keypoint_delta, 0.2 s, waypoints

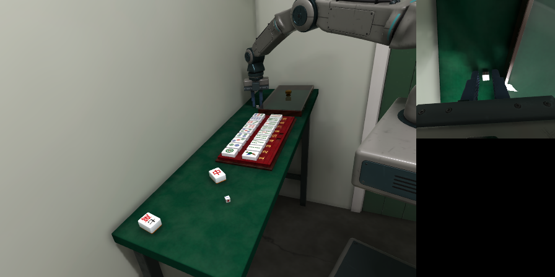R 181 401 1120, 0 100 0, 97 0 -23, 22. Camera 421, -6 44 90, 99 14 0

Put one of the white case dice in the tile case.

R500502500512499497486500503
